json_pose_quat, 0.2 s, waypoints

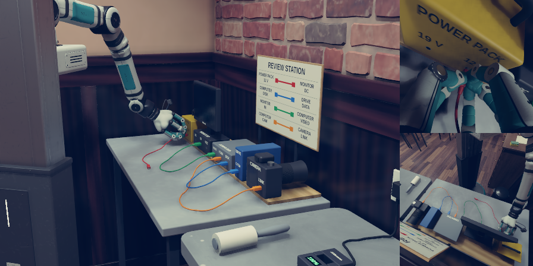R 723 -260 52, 40 -69 -60, -92 -30 -27, 2, tips 0 -8 141, 9 -3 141, 5 6 141, -3 12 143, -11 -9 144. Base. Camera -1182 -823 550, 94 24 -24, 25 -97 -1
{"arm": {"position": [0.723, -0.260, 0.052], "rotation": [0.154, 0.689, -0.571, 0.419], "gripper": 0.002, "thumb": [0.000, -0.008, 0.141], "index": [0.009, -0.003, 0.141], "middle": [0.005, 0.006, 0.141], "ring": [-0.003, 0.012, 0.143], "little": [-0.011, -0.009, 0.144]}, "base": [0.000, 0.000, 0.000]}

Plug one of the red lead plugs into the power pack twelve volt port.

{"arm": {"position": [0.728, -0.267, 0.053], "rotation": [0.155, 0.687, -0.571, 0.422], "gripper": 0.017, "thumb": [0.000, 0.008, 0.128], "index": [-0.017, 0.006, 0.117], "middle": [-0.011, -0.016, 0.117], "ring": [0.012, -0.017, 0.116], "little": [0.018, 0.007, 0.116]}}
